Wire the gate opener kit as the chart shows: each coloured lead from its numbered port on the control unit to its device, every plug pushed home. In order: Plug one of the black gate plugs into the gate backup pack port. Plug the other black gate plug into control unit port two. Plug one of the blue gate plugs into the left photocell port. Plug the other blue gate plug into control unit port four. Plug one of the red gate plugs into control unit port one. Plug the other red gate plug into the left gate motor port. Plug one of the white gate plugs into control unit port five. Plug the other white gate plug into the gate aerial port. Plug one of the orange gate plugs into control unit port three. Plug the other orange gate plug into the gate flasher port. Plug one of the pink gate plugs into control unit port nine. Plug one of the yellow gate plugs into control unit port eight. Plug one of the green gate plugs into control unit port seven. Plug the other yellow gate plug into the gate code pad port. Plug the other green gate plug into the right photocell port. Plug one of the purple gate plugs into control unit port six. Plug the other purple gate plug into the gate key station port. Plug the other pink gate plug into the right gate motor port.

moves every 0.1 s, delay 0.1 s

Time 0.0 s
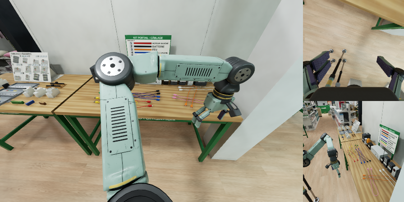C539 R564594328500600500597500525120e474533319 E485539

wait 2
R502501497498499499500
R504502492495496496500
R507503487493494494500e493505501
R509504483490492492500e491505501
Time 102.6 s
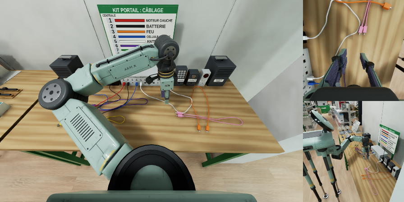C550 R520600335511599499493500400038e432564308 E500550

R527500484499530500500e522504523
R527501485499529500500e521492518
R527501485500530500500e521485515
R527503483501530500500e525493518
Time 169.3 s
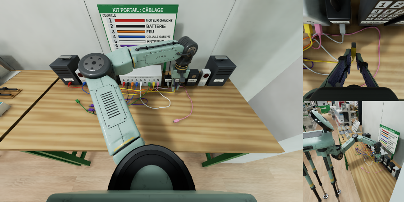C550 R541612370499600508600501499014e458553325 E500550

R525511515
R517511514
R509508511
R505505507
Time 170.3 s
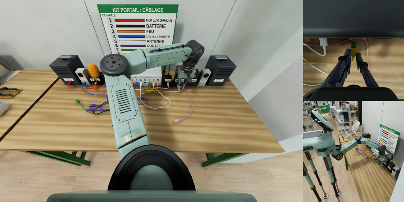C550 R548616376500600509600500499014e467556330 E500550

R500500508
R500500509
R500500508
R500500507
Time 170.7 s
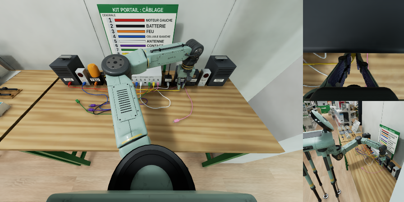C550 R548616379500600509600500499014e468557331 E500550

R500500507
R501500507
R500500508
R500500509
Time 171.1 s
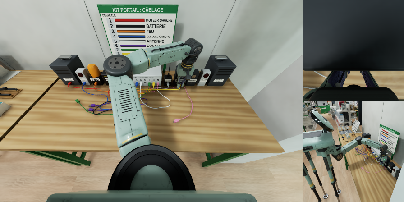C550 R548616382500600508600500498014e470558332 E500550

R500500509
R500500510e504497501
R500501510
hold
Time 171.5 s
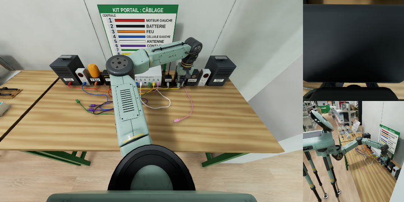C550 R548616383500600507600500499014e471558332 E500550

R500501505
R500501503
R500501501
R500500500
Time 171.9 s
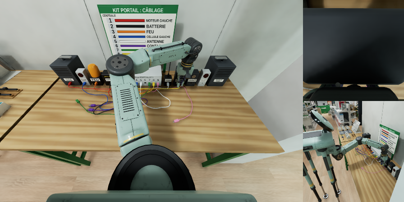C550 R548616383500600508600500499014e471558332 E500550

R500500499
hold
hold
R500500499499500500510
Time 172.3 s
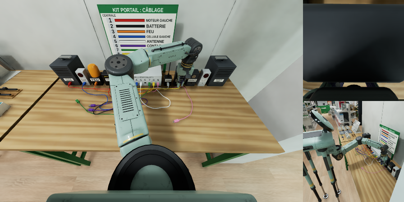C550 R548616383500600509600500499014e470557332 E500550

R500500499499500500505
hold
hold
R500494500
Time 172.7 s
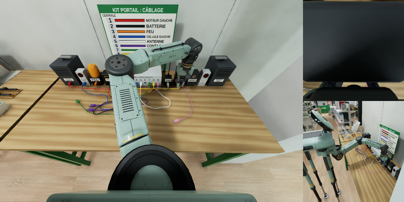C550 R548616383500600508600500499019e470558332 E500550

R500484499
R496472496500499500500
R489464494500497500500e492480491
R476467492500495500519e481480486
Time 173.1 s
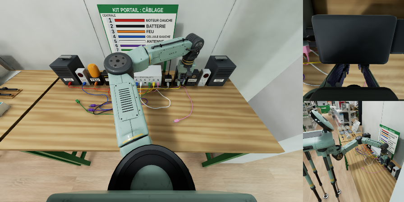C550 R546605381500600509600500501019e469553330 E500550

R461479490500494500500e469487482
R451491490500493500500e460496479
R447498490500492500500e459498476
R446500490499492500500e460499474
